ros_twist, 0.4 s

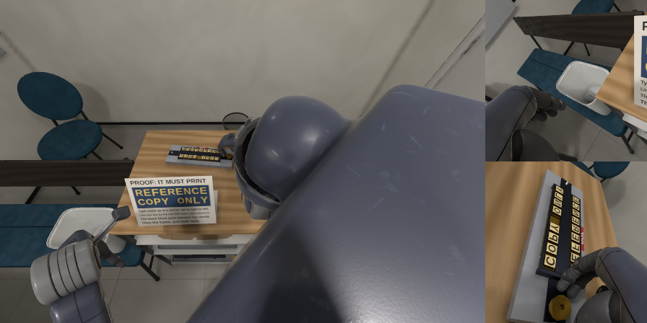R 387 -537 41, 0 0 -100, 100 8 0, 36, tips 15 21 125, 24 72 126, 6 73 126, -10 40 66, -22 39 60. L 429 3 230, 0 0 -100, -100 0 0, 96, tips 15 12 123, 21 -106 124, 4 -106 125, -13 -107 122, -28 -104 102. Base. Head -62 54. Camera 67 -66 771, 27 -52 -81, -88 -47 0

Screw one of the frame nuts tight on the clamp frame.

right_twist: {linear: {x: 0.001, y: -0.002, z: 0.000}, angular: {x: 0.01, y: 0.00, z: 1.89}}
right_gripper: {position: 0.025}
right_thumb: {thumb_x: 0.000, thumb_y: 0.011, thumb_z: -0.003}
right_index: {index_x: 0.000, index_y: -0.013, index_z: 0.000}
right_middle: {middle_x: 0.000, middle_y: -0.010, middle_z: -0.002}
right_ring: {ring_x: 0.000, ring_y: 0.000, ring_z: 0.000}
right_little: {little_x: 0.000, little_y: 0.000, little_z: 0.000}
left_twist: {linear: {x: 0.001, y: -0.001, z: 0.000}, angular: {x: 0.00, y: 0.00, z: 0.00}}
left_gripper: {position: 0.096}
left_thumb: {thumb_x: 0.000, thumb_y: 0.000, thumb_z: 0.000}
left_index: {index_x: 0.000, index_y: 0.000, index_z: 0.000}
left_middle: {middle_x: 0.000, middle_y: 0.000, middle_z: 0.000}
left_ring: {ring_x: 0.000, ring_y: 0.000, ring_z: 0.000}
left_little: {little_x: 0.000, little_y: 0.000, little_z: 0.000}
cmd_vel: {linear: {x: 0.000, y: 0.000}, angular: {z: 0.000}}
head: {pan: 0.00, tilt: 0.00}
